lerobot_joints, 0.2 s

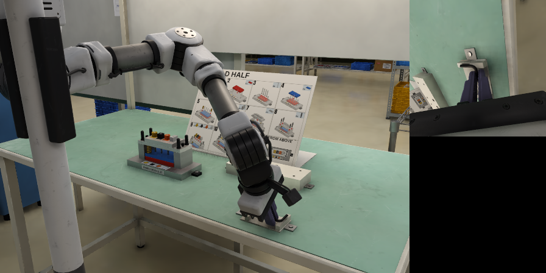R joints 18 97 115 121 121 85 -44, 461 -406 23, 49 -11 -86, -85 16 -50, 5. Torso joints 662. Base. Camera -283 -599 452, 86 41 -30, 42 -91 -2
{"j1.pos": 17.8, "j2.pos": 96.8, "j3.pos": 114.8, "j4.pos": 120.7, "j5.pos": 120.9, "j6.pos": 84.8, "j7.pos": -44.0, "grip.pos": 4, "t1.pos": 662.1, "forward.pos": 0.0, "left.pos": 0.0, "turn_left.pos": 0.0}

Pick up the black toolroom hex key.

{"j1.pos": 15.0, "j2.pos": 99.0, "j3.pos": 111.8, "j4.pos": 122.1, "j5.pos": 117.4, "j6.pos": 84.4, "j7.pos": -41.3, "grip.pos": 4, "t1.pos": 662.2, "forward.pos": 0.0, "left.pos": 0.0, "turn_left.pos": 0.0}
